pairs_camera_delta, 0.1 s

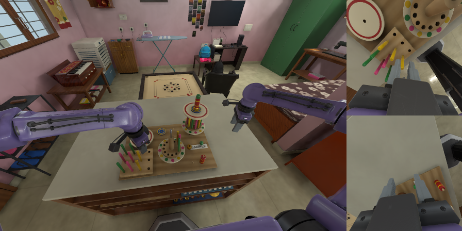R 332 56 625, -1 71 70, -20 69 -70, 48. L -140 147 516, 1 71 70, 69 50 -52, 21. Base. Camera 661, 0 -71 -70

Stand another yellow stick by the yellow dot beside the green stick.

R: position x=+0 y=+0 z=+0 rotation rx=+0.0 ry=+0.0 rz=-0.1 | L: position x=-38 y=+19 z=+37 rotation rx=-0.5 ry=+4.3 rz=+4.9 | base forward=+0 left=+0 turn_left=+0.0
